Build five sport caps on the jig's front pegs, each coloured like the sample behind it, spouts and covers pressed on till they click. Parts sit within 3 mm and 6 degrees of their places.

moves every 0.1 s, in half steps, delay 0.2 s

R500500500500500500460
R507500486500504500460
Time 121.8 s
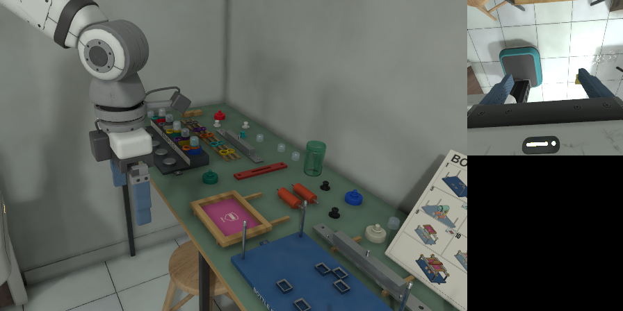C528 R464591370500600501551501414110e381495389

R517502467500510500460
R532514441500520500461
R542534420500530500500
R549548406500538500500
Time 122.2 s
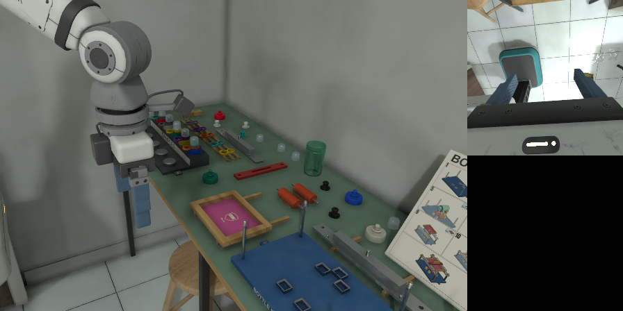C528 R467592363500600501545501411087e385496387

R550554402500544500500
R549554406499548498500
R547554410497548500500
R548554412497548500500
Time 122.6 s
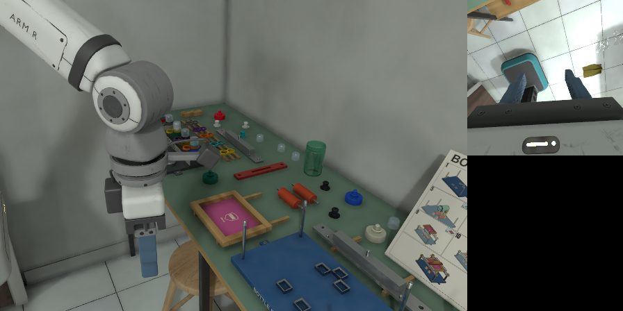C528 R477602344500600501517501402066e399503377

R548554412499548498500
R547556410499548498500
R547558407499548498500
R547560407500544500500
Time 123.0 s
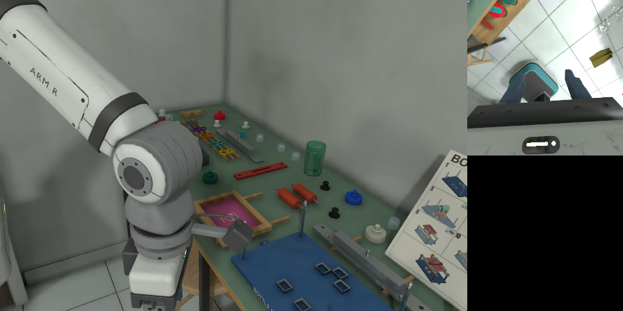C528 R486614326500600500484500401066e412514365

R547560410499540498500
R540552424499532498500
R532538441499522498500
R520522465499510498500
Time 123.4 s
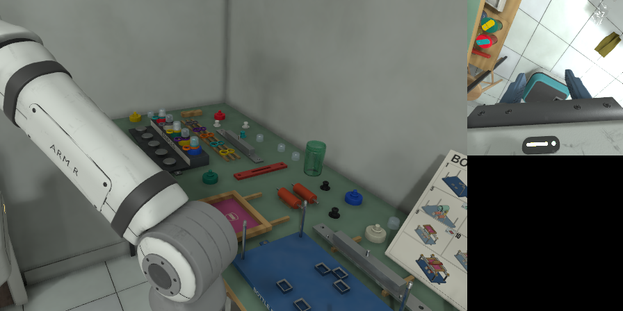C528 R495626308500600501456500410066e423529354

R508508485499504498500
hold
hold
hold
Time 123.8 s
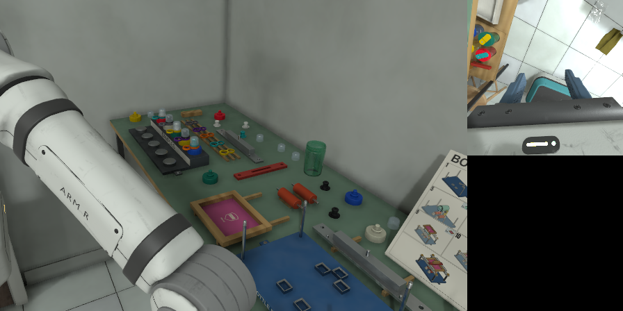C528 R497628303500600500452500412066e425534351

B501500503
B503500510
B505500522
R503502503 B508500537
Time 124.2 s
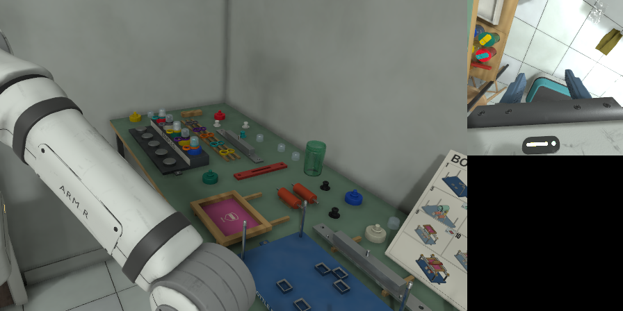C528 R498628304500600500452500412066e425534351

B511501551
R501500504 B513501565
B515501576
B517502587
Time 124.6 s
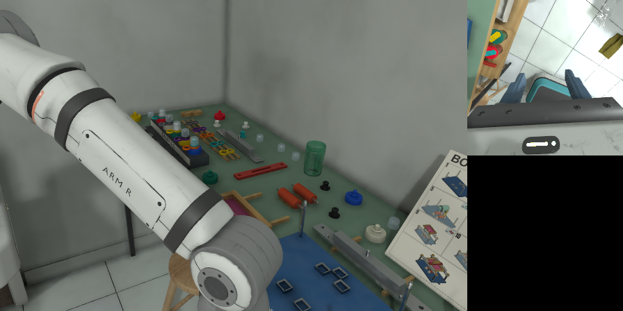C528 R508629320500600500460500408066e432534361

R501500502 B519503597
B521504606
B521504613
R500500500 B522506616
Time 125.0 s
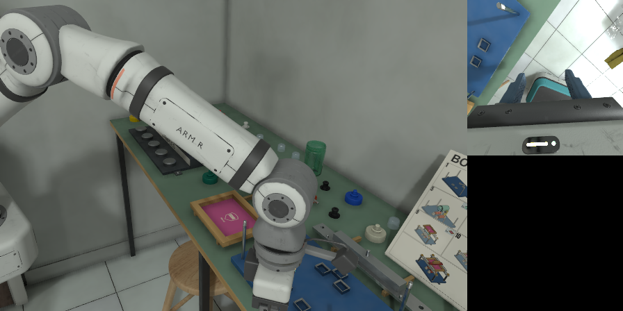C528 R524628356500600500478500403066e442534382

B522507615
R498500501500498500500 B521508615
B521511609
B520511598
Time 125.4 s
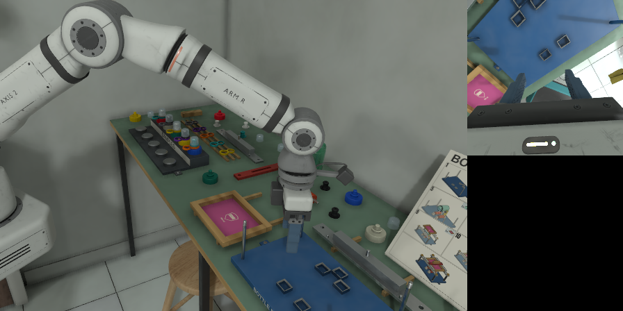C528 R535629409500600500504500400066e449534413

R502500496 B518512591
B519517574
R495498504 B517516564
B513516556
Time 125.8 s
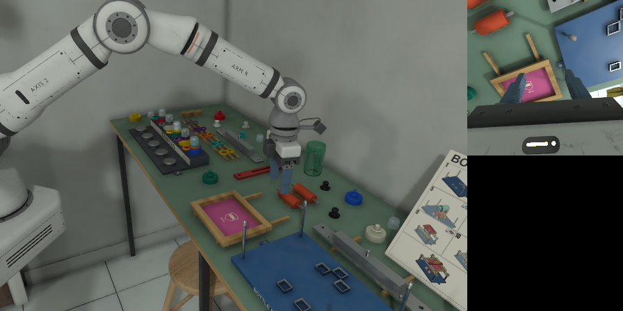C528 R532628459500600500528500404066e448534441

R503502492500502500500 B512519539
R498498501 B508520527
B505520520
R503500495 B502521510
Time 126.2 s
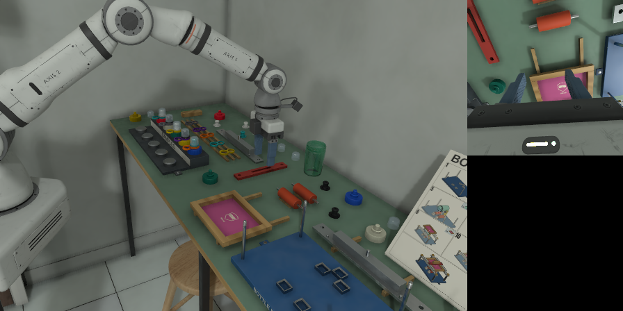C528 R526628487501600500541500409066e445534458

B503521507
B507522512
B515522519
B522521522
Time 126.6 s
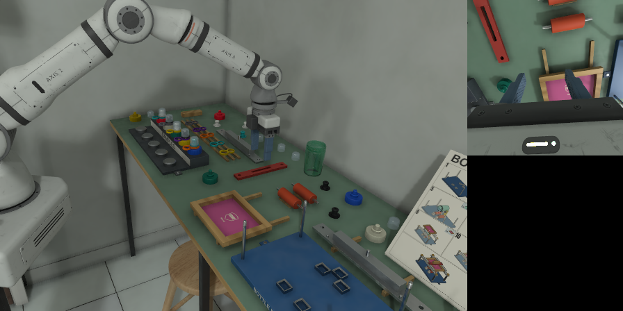C528 R524628494500600500544500410066e443534463

B530520528
B536521537
B542521546
B546521553
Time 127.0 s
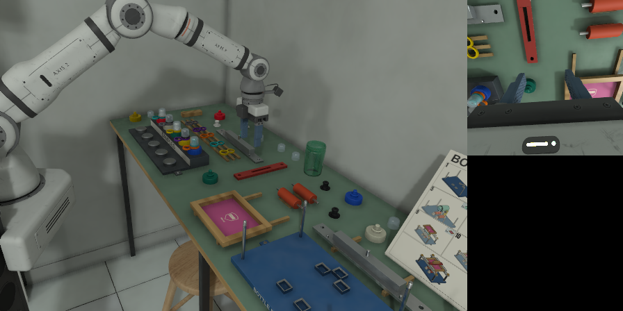C528 R516628521500600500552500415066e439534482

R500500500 B550521561
B552522566
R497500503 B552522571
B552523571
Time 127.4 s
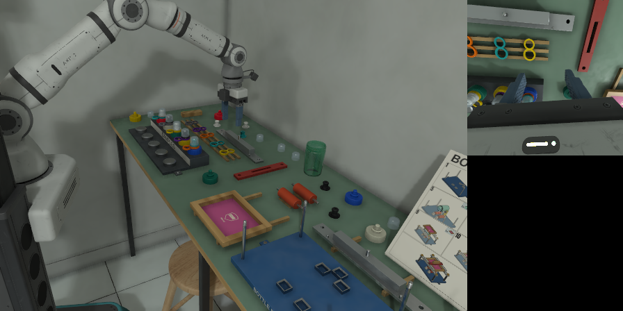C528 R497628564500600500565500424066e428534514

B551525567
B548525562
B543525558
B539528547
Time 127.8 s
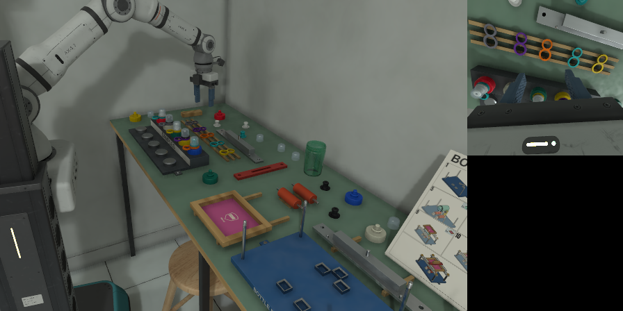C528 R468628610500600500578500438066e409534547

B532528538
B524529530
R505500496 B518531517
B511532506
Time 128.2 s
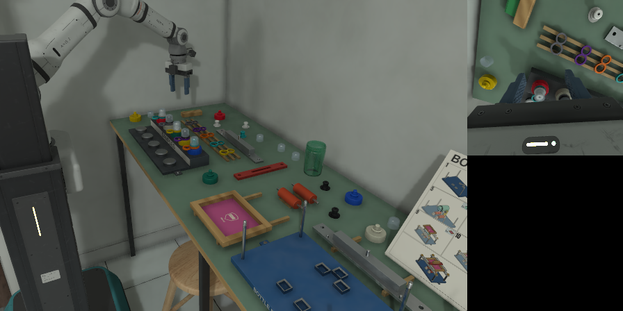C528 R443629639500600500586500449066e393534568

R502500499 B504533497
R506500495
hold
hold
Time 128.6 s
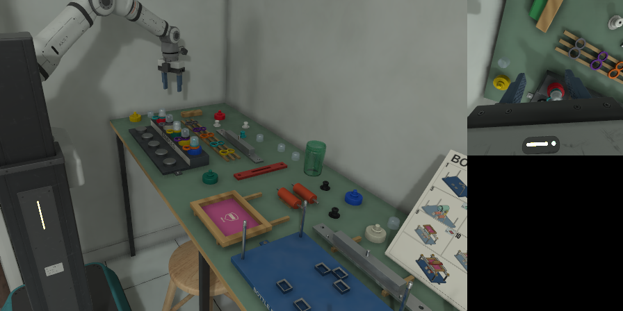C528 R439629643500600500587500451066e391534571

hold
hold
hold
R528502508503502497500 B500500500
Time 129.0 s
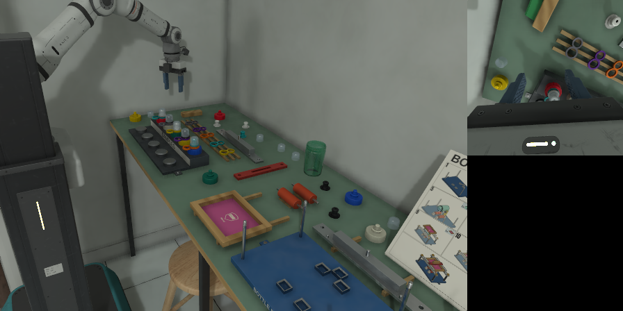C528 R439629642500600500587500451066e391534571

R558508519509506495500
R593526529518512490500
R614542534524516485500
R623554537527518482500
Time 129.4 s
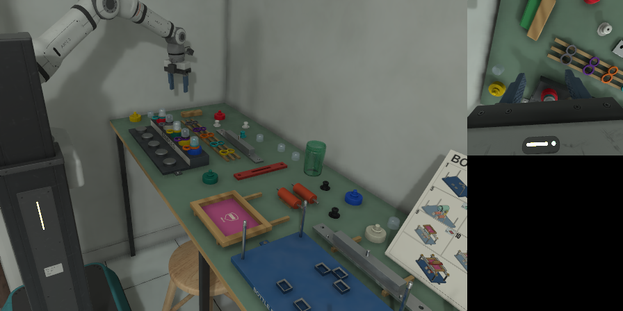C528 R450631645504600506585500447066e395538572

R626560540528518481500
R620564539527518479500
R612566536524516479500
R587558528518512484500
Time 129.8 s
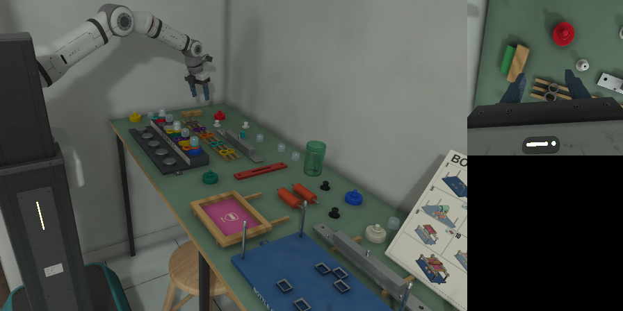C528 R475642653518596522577500437066e406554574

R559548520512508490500
R529526512508504494500
R510510505
hold
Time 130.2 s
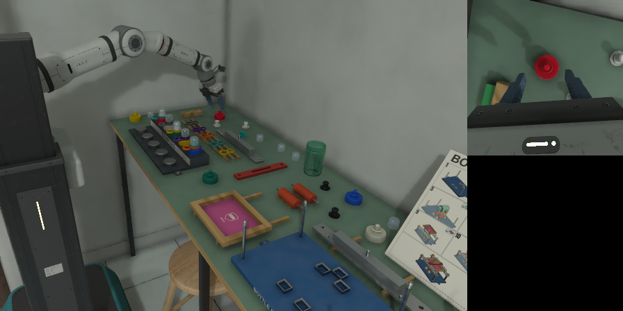C528 R488652657527592529573500432066e412568575

R500500500
R501504502
R505520506
R511538509
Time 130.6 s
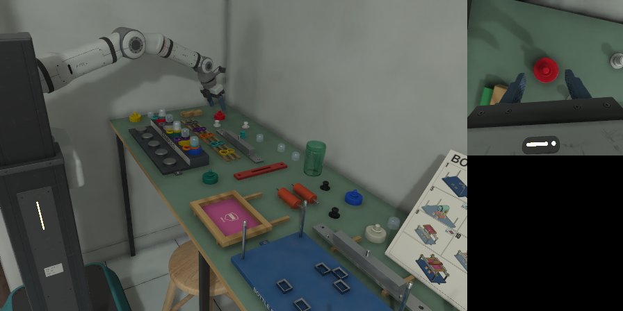C528 R488653657528591530573500432066e412568575

R512554511
R509552508500500500481
R504536505
R503516503
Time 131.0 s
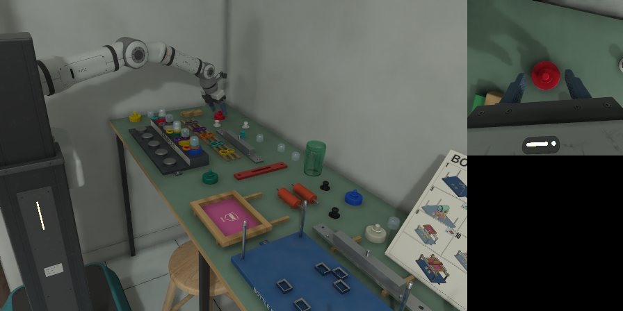C528 R490662659528591530573500432065e413579577

R501504502
hold
hold
hold
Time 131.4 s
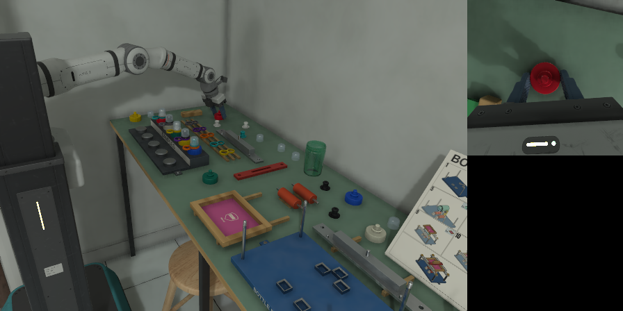C528 R490664659528591530573500432050e413582577

hold
R493480495500502500500
R484458487500504500500
R465440475500508500500
R446442462500512500500
R430442452500518500500
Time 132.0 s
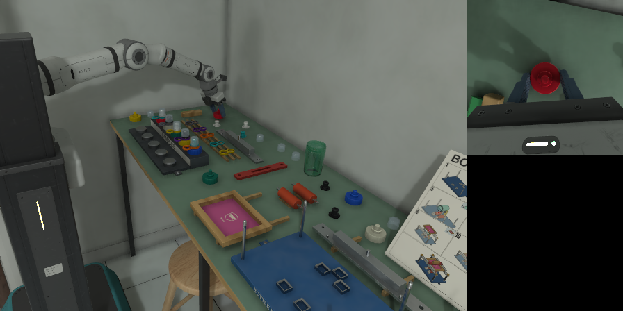C528 R488658658528591529572500431050e411570576

R418442444500520500500
R406444436498524501500
R396446431500528503500
R391448428500532503500
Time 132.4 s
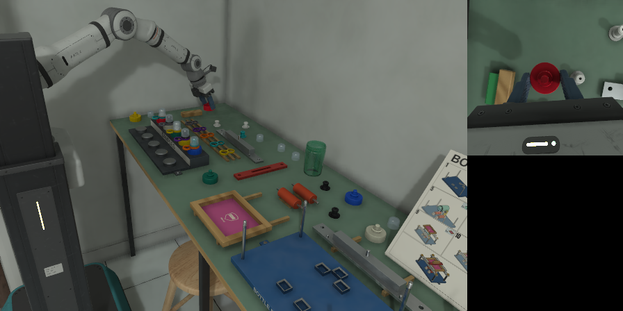C528 R474647648532591526563500422050e401543571

R388452425498534501500
R387458423498534501500
R385466424498534501500
R386474422498534501500
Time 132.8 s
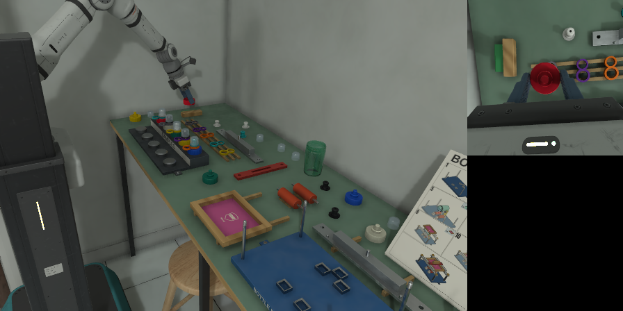C528 R452637633537591518544500410050e386522563

R386484422498534501500
R386502422498532501500
R388524425497530503500
R403556433497528503500
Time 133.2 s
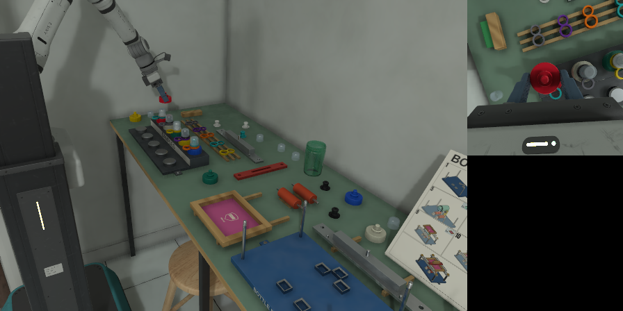C528 R429632618540591510522501402050e372510555

R423582447498526501500
R453586467498518501500
R477572485498512501500
R493540495
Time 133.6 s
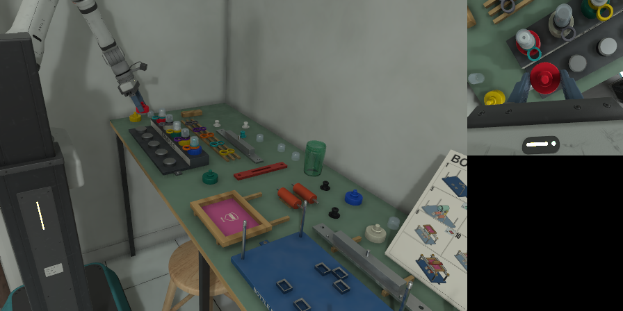C528 R411644606541591502503500400050e368512560

hold
R500500500
hold
R501502502
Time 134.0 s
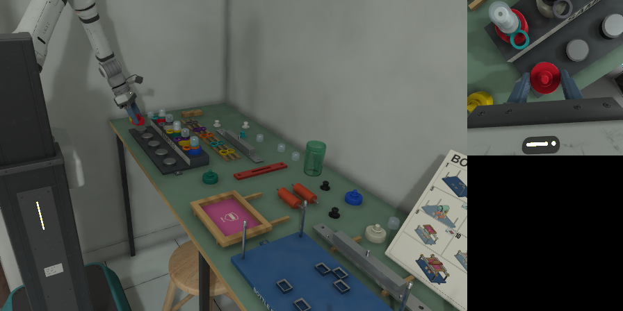C528 R409651605541591500500500400050e369515564

R508514503
R514526507
R512532505
R504530502
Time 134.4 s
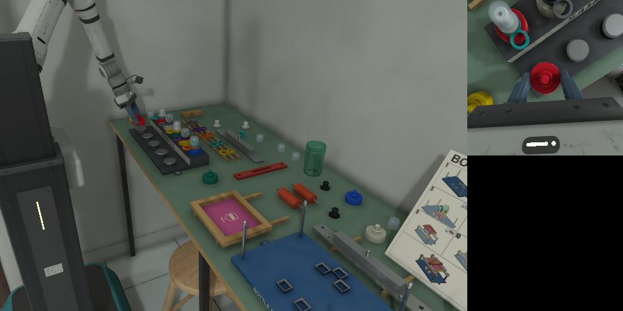C528 R410653605541591500500500400050e370517566

R499526498
R498524501
R499520498
R500512500
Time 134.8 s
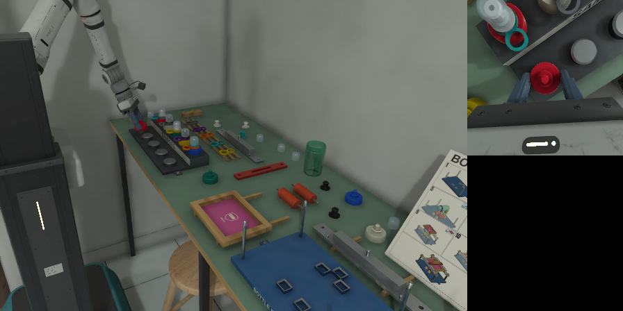C528 R411658606541591500500500400050e372521569

R500504500
hold
hold
hold
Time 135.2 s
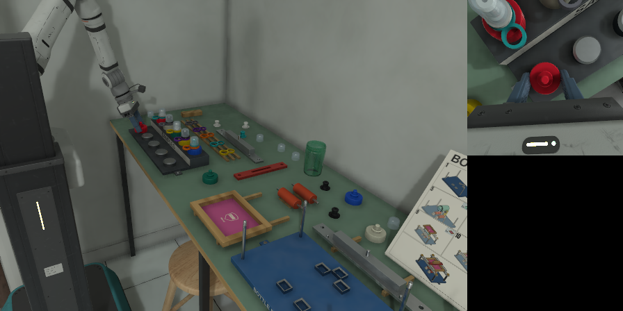C528 R411661606541591500500500400050e372522570

R500500500500500500510
R500500500
hold
hold
R500494500
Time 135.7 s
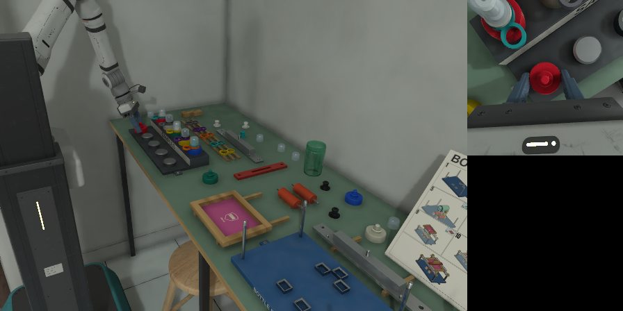C528 R411661606541591500500500400059e372522570

R502470499501500502500
R507442499500498503487
R530414492501492507500
R556406486501486510500
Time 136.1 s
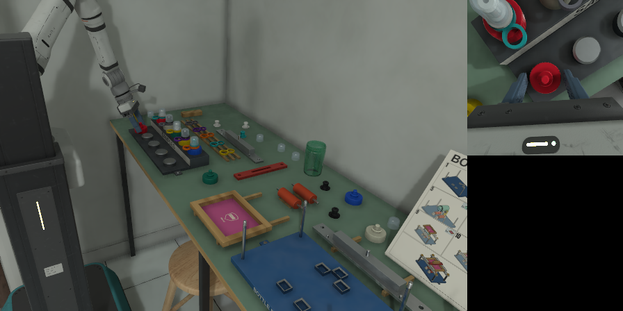C528 R411657606540591500500500400061e371518566

R586416477500484513500
R602438471498482513500
R613458469496480514500
R616472467496478514500
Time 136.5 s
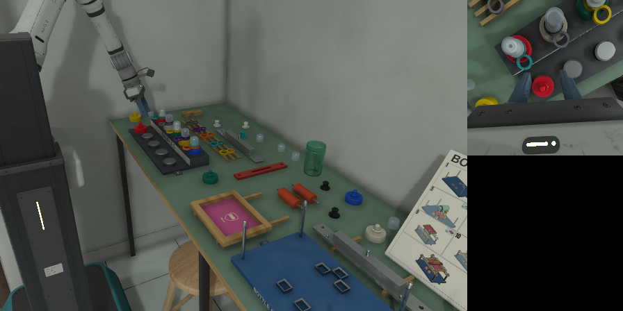C528 R423640602533594504509501400048e376509551

R620484465495478515500
R623496463495476515500
R626508463493476516500
R626516463493476516500
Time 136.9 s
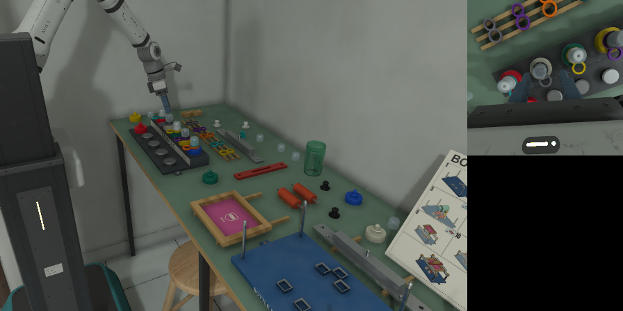C528 R447635595521598505524500403048e390512545

R622530464493478516500
R618544465493478514500
R605564468492480512500
R589576474493482511500
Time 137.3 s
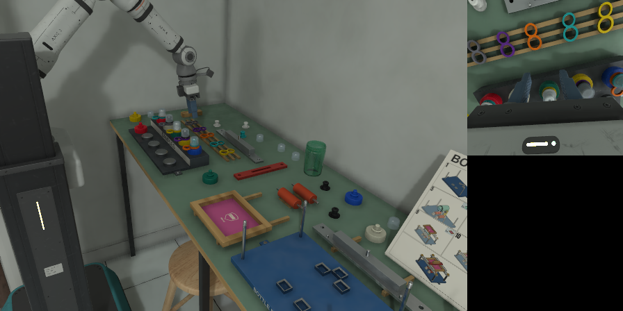C528 R472639587508600504539500408048e408525544

R558576485495488507500
R529564491498492504500
R507536496498496501500
R502514499
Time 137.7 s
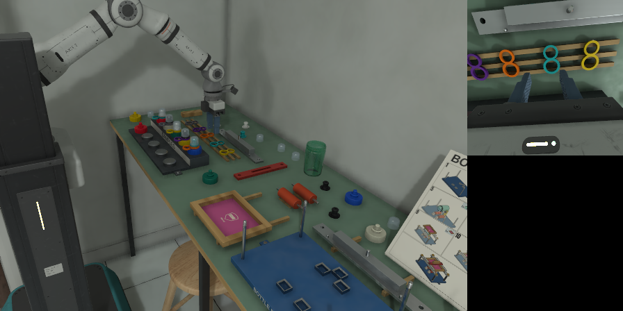C528 R488654582500600500549500413048e421542546

hold
hold
hold
hold
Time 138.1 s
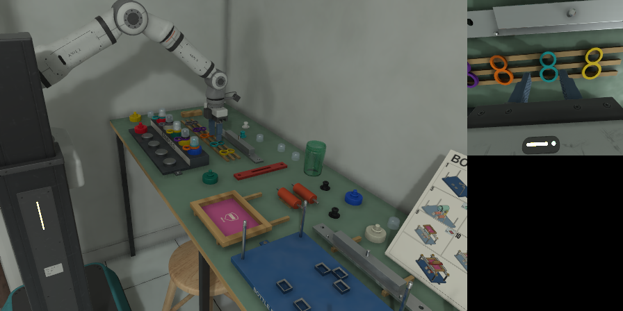C528 R488657582500600500550500413048e422543546

R497500497
R495504491
R494512487
R494522487
R496526493
